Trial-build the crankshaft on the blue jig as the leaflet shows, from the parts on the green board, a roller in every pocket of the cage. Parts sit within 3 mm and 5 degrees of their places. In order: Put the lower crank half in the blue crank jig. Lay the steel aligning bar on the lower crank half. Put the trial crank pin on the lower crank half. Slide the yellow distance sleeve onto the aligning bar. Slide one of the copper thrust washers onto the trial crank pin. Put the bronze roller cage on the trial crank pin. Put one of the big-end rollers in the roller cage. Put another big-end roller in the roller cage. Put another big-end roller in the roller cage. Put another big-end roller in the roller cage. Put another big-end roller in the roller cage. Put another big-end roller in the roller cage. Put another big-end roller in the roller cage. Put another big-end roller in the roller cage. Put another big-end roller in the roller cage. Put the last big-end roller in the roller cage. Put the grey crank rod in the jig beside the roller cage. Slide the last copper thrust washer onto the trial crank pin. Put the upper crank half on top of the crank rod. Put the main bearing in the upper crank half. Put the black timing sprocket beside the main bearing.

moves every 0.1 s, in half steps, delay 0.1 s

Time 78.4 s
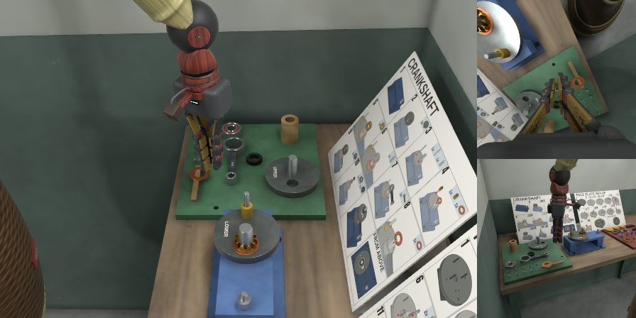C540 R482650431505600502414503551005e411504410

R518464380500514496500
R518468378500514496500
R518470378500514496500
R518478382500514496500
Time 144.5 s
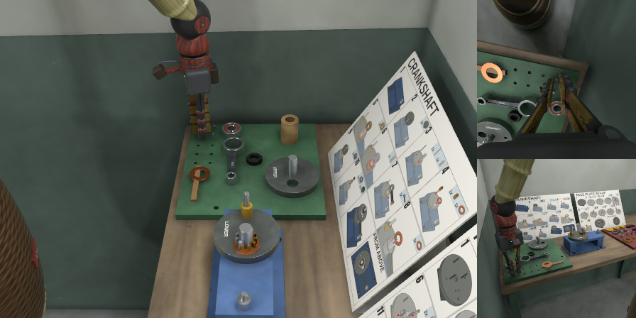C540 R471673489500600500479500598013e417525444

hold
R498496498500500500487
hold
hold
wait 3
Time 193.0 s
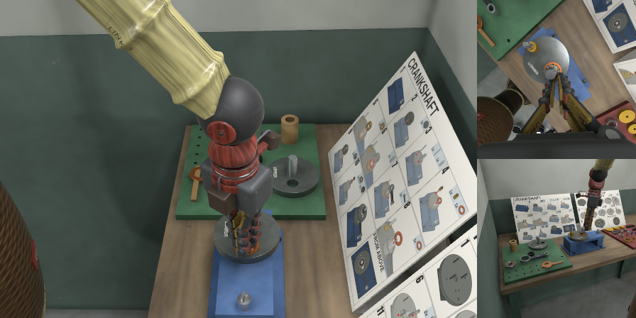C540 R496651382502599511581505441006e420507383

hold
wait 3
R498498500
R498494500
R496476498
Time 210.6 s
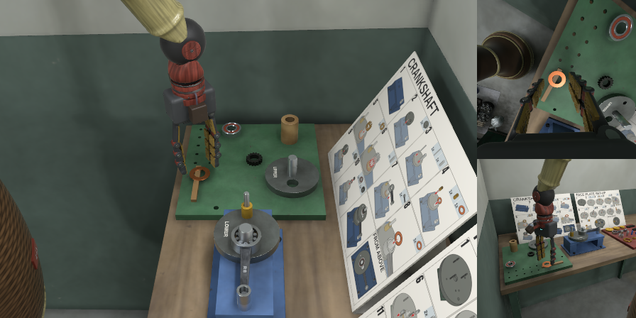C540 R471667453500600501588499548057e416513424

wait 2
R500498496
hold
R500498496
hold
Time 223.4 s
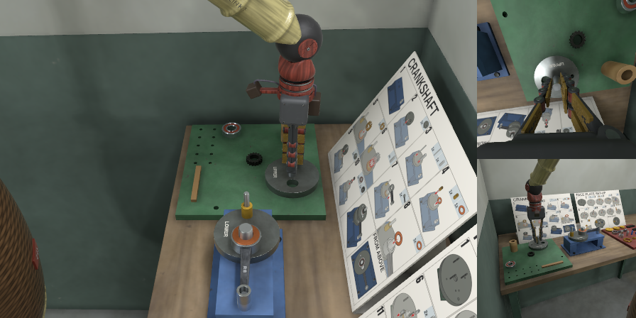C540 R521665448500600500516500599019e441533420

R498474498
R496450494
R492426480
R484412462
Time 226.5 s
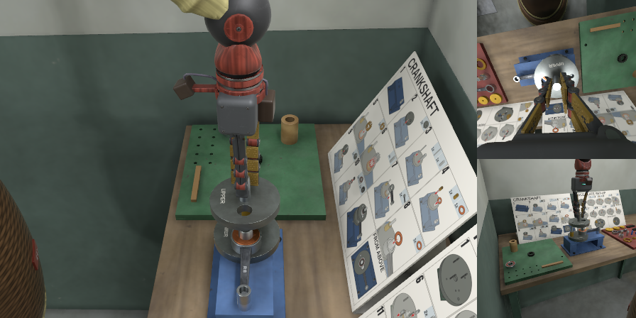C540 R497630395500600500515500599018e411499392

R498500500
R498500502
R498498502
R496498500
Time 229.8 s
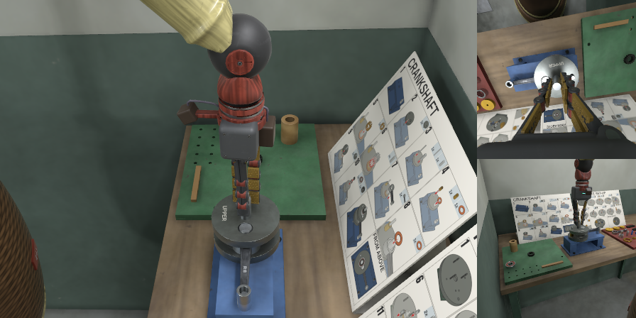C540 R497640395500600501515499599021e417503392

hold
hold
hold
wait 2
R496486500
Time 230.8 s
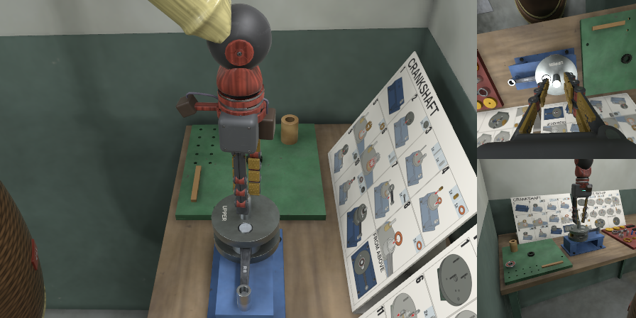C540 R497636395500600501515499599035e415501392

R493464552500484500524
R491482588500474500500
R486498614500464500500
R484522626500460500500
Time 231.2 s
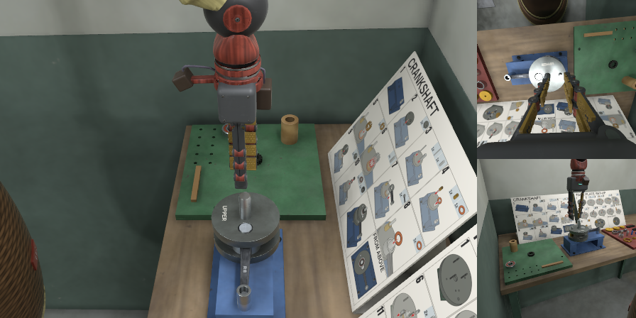C540 R496629405500600501505499600035e411499396

R484538626500460500500
R484548626500460500500
R486550626502460498500
R486552624502460498500
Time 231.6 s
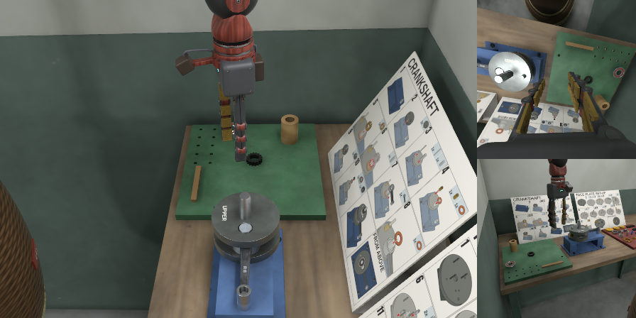C540 R494636431499600500476500597058e414503408

R486554622502460500500
R488554622502460500500
R486558622502462500500
R486558620502462498500
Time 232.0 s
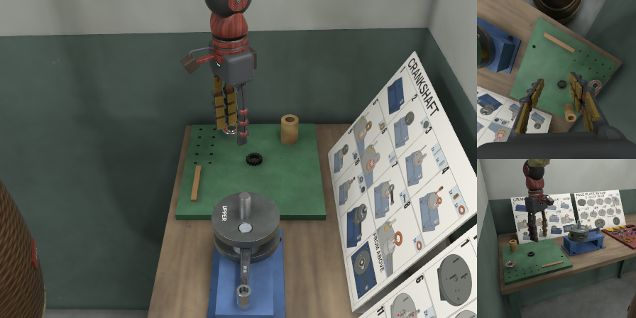C540 R491648457499600499450500587059e419511422

R486558616504462498500
R489554606504464498500
R491548592502470500500
R493536568502478500500
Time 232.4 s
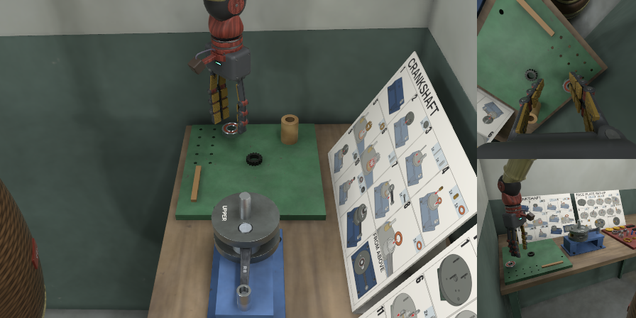C540 R489660482500600499429501570059e422522437

R495524544502484498500
R498510520
hold
R498498498502500500500
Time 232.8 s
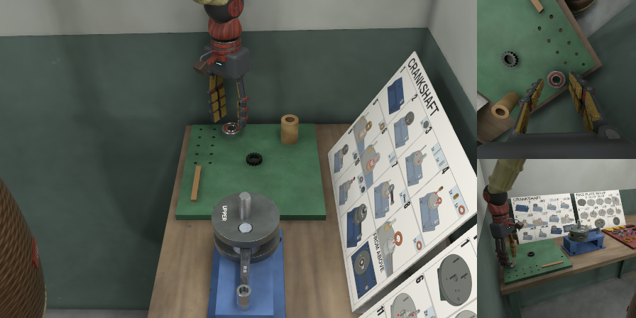C540 R488666493500600499421501561059e423529444

hold
R500500498
R500510498
R500522498
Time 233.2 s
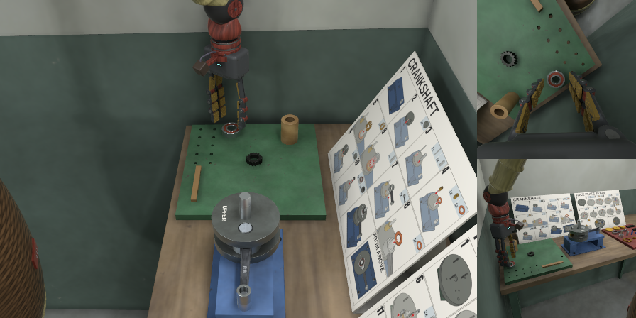C540 R488667493500600499421501561059e423529444

R498526496
R500520498
R498512498
R498506498
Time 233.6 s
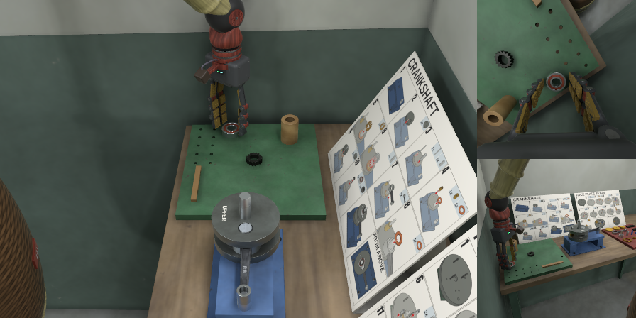C540 R488672493500600499421500561059e425532445

hold
hold
R498496496502500500477
hold
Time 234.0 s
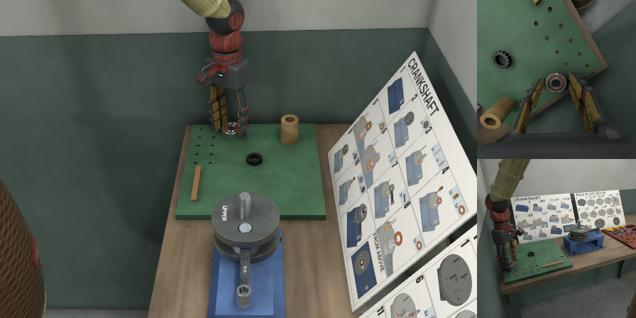C540 R488673493500600499421501561059e425533446

hold
hold
hold
hold
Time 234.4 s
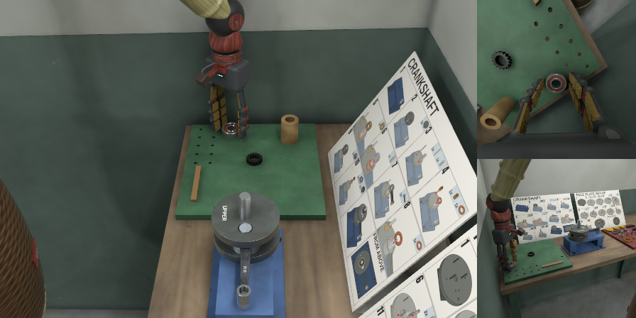C540 R488673493500600500421500561058e425533445

hold
hold
hold
hold
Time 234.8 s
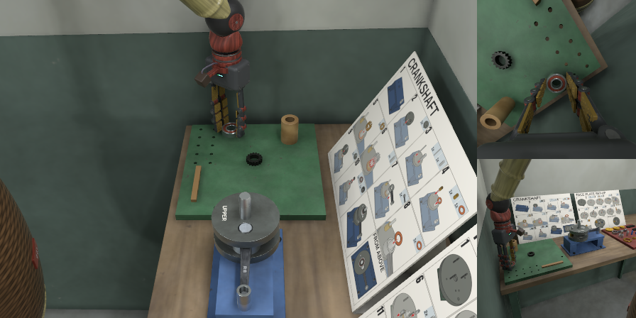C540 R488673493500600500421500561046e425533445

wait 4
R500496496
hold
hold
hold
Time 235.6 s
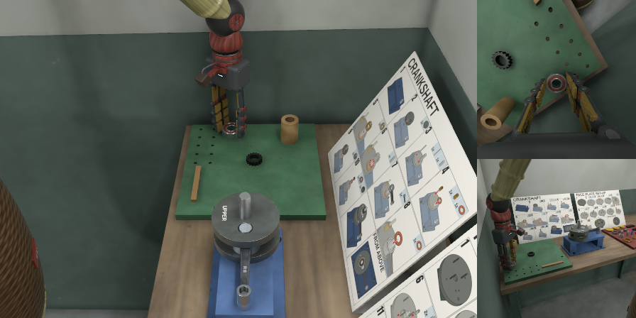C540 R488673493500600500421500561045e425533445

R498484498
R500470494
R502462478
R501462456
R503458432
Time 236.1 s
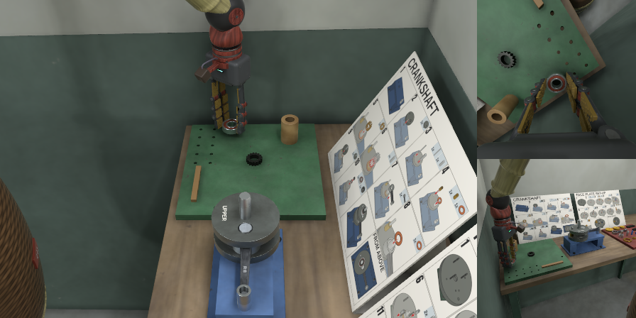C540 R489669491500600500421500561045e424530443

R507448414
R509440400498498500500
R509438392
R509438388
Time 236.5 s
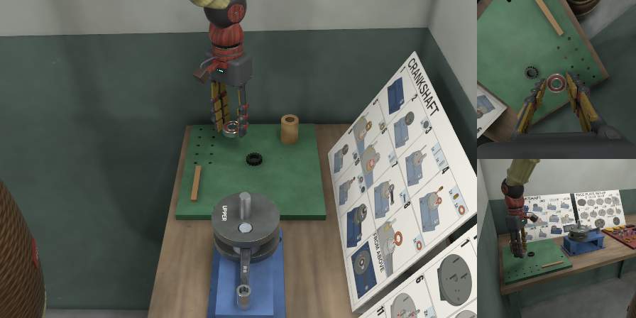C540 R490661478500600501421500561045e422520433

R509440386
R509440386498498502500
R508442384
R508444384498498500500
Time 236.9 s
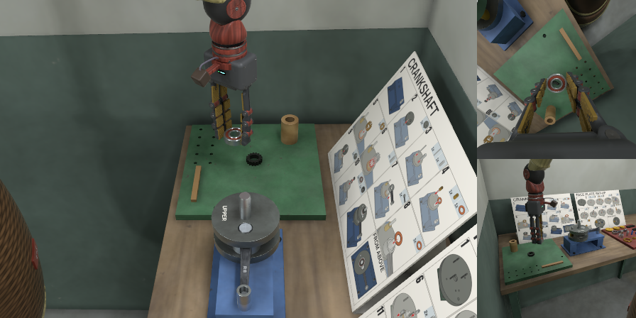C540 R492648452501600500420500560045e418510419

R510446384
R510446384500498500500
R510448382
R510450382498498500500
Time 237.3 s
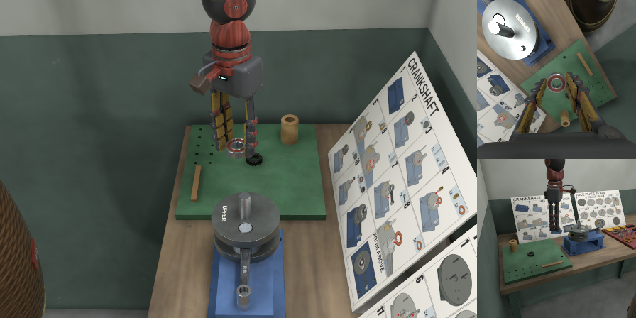C540 R494638429501600501419500559045e414503407

R510456384
R509472394
R509492408498498500500
R507506432
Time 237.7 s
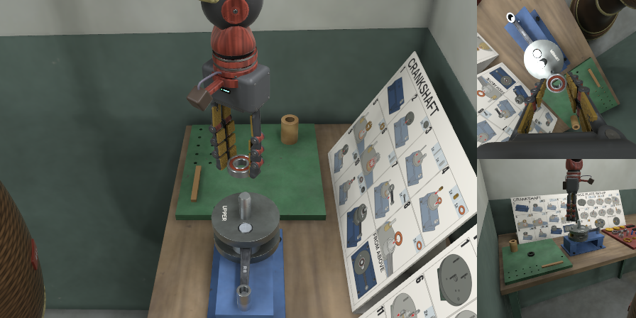C540 R496630408501600500419500558045e411499396

R505510454
R500506478
hold
hold
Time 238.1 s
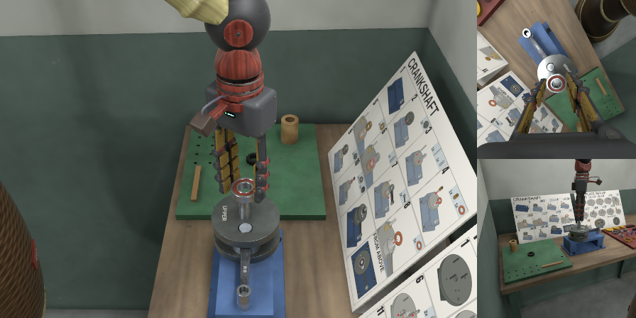C540 R497632395500600500418500558045e412500392

hold
R498496500
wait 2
R498496502
hold
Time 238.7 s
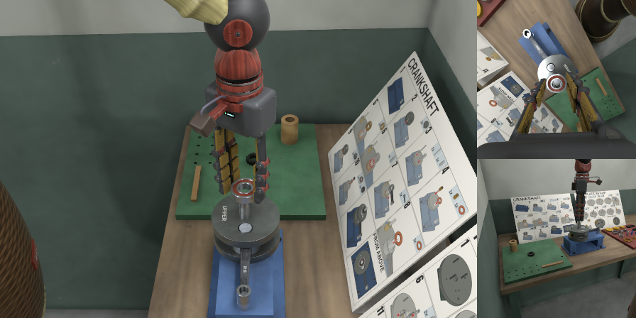C540 R497632395501600499418501558045e412500392

hold
hold
hold
R498500498
R496502498
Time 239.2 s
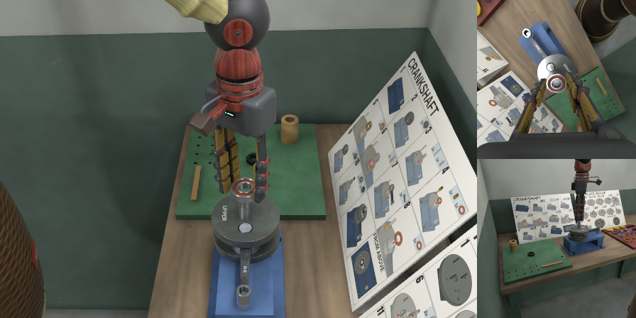C540 R497632395501600500418501558045e412500392

R496506498
R496506500
R498508500
R498508500
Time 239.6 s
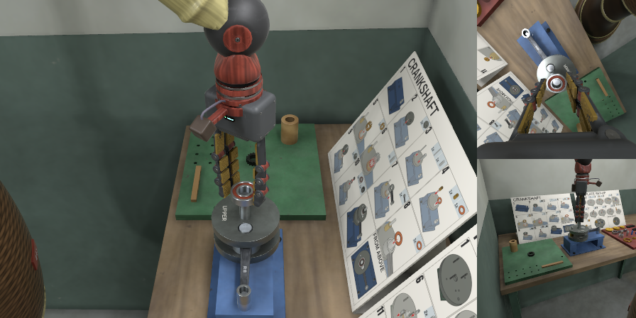C540 R497634395501600500418501558045e413500392

R498508500
R498506500
R498506500
R498506500
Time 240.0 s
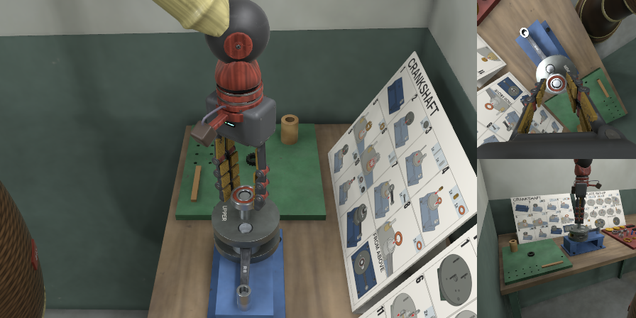C540 R497636395500600500418501558045e414501392

R498508500
R498508500
R498508500
R498506500
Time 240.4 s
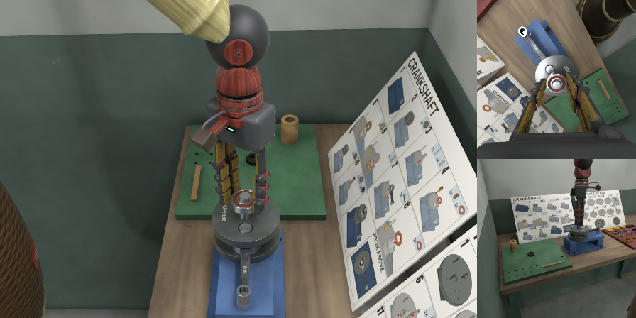C540 R497638395501600500418501558045e415502392

R498508500
R498508500
R498508500
R498506500
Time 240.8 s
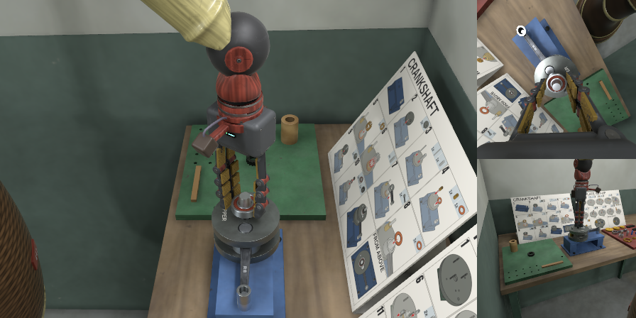C540 R497640395500600500418501558045e416503393

R498506500
R498506500
R498506500
R498508500
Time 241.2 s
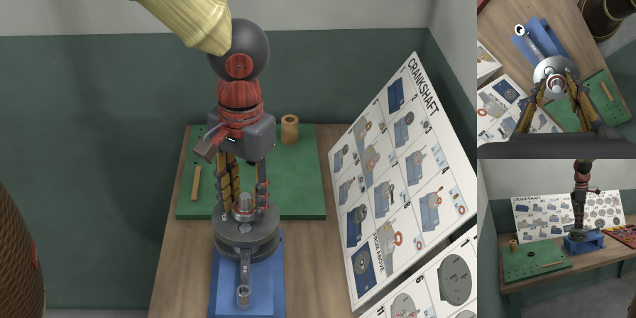C540 R497643395501600500418501558045e417504393

R498508500
R498506500
R498502500
hold
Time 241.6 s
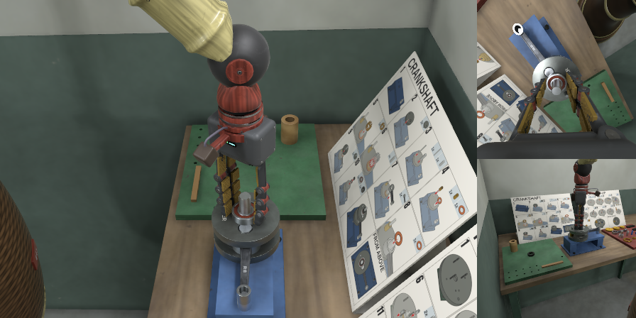C540 R497645395500600499418501558045e418505393

hold
R498496500
hold
hold
hold
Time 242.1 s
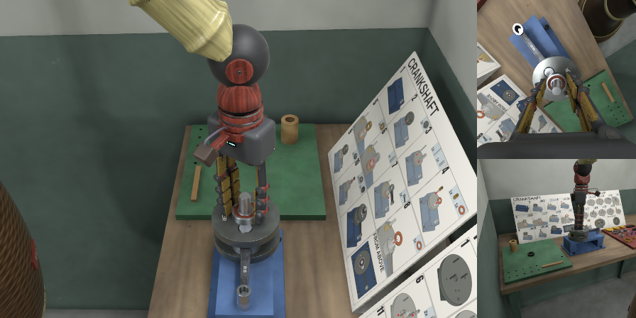C540 R497645395500600499418501558045e418505393

R498498500500500500513
hold
hold
hold
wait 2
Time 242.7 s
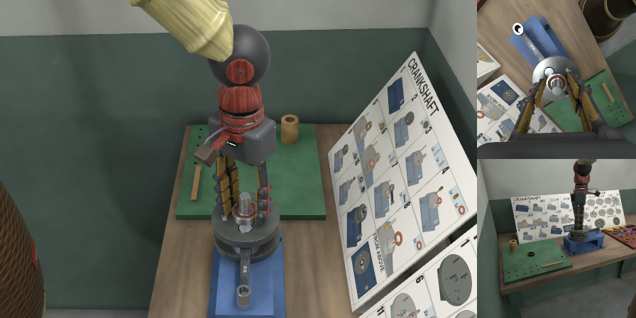C540 R497645395500600499418501558054e418505393

hold
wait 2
R498480500
R498460500
R498438500
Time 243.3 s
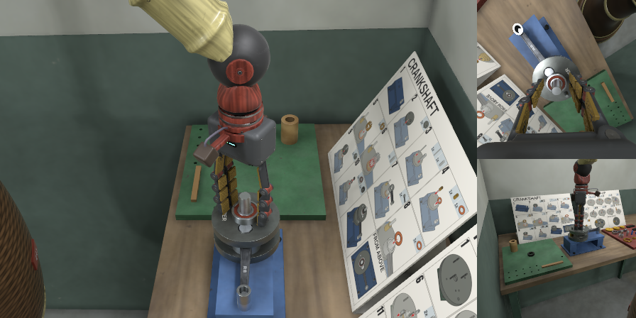C540 R497644395500600499418501558058e418505393

R496430506500500500489
R499440542500504500500
R505462582500510502500
R507502612500512502500
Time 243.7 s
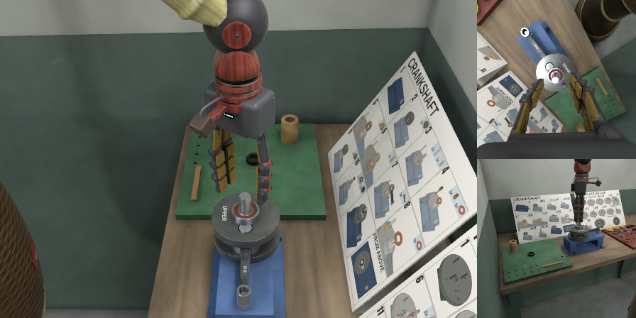C540 R497632398501600500419501558058e412500394

R506538620500512500500
R504560618502512500500
R503564614502512500500
R505566612502512500500
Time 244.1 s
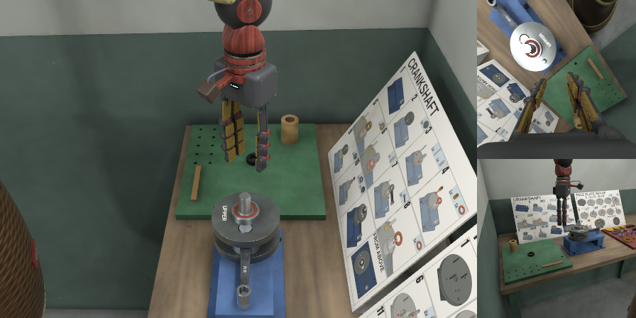C540 R499637422500600499424501565047e417504404

R505568610502512498500
R505572608502512498500
R505572606502510498500
R505568596502510500500
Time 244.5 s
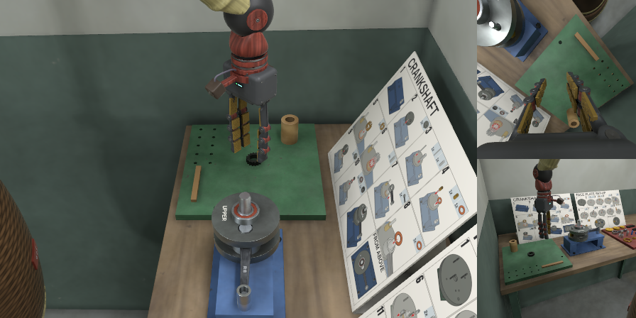C540 R500649442500600499430501571047e425515417

R505558582502510498500
R503544558
R500528538504504498500
R500512516
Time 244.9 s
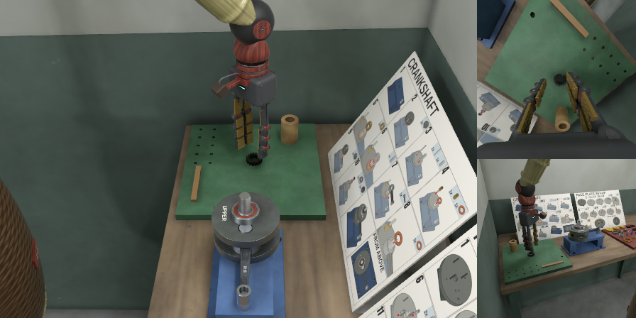C540 R501664463500600498435501576047e430525428

hold
hold
hold
hold
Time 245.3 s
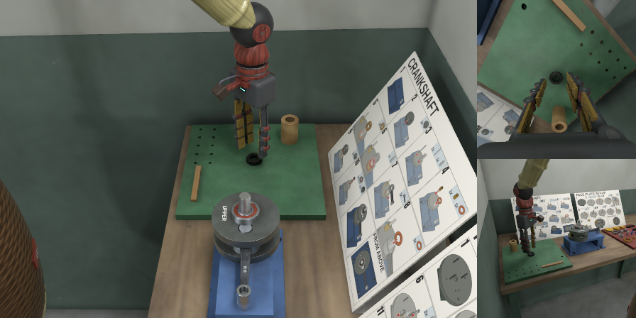C540 R502666465500600500436500577047e430527429

hold
R498512498500498500500
R498526496
R498530496
R500520498
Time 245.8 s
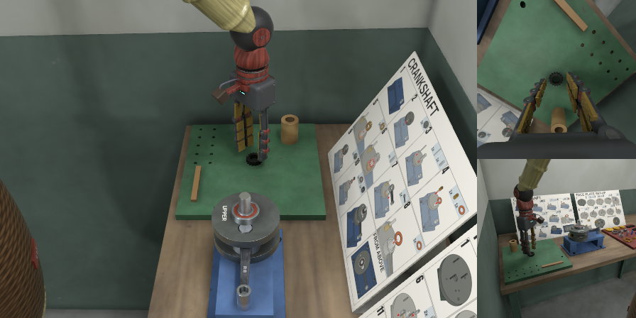C540 R501669465500600500435500576047e431529430

R500512498
R498506498
R498500498
hold
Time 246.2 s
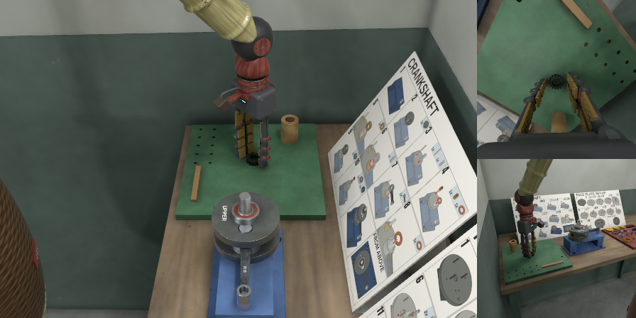C540 R502673465500600500435500576047e433531431

R498496498500500500477
hold
hold
hold
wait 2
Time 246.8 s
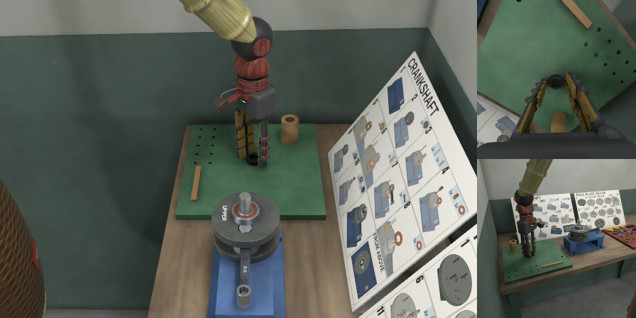C540 R502673465500600500435500576040e433531431

hold
hold
hold
hold
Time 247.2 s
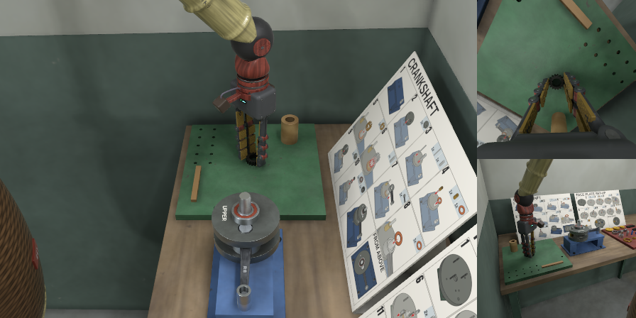C540 R502673465500600500435500576034e433531431

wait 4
R498496496
hold
hold
hold
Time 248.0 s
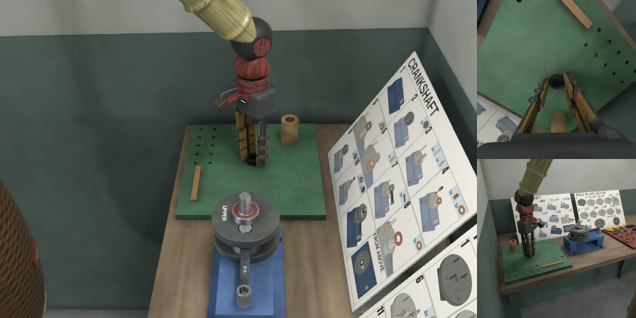C540 R502673465500600500435500576034e433531431

R498482496
R498468494
R498458480
R494456462
R495446438
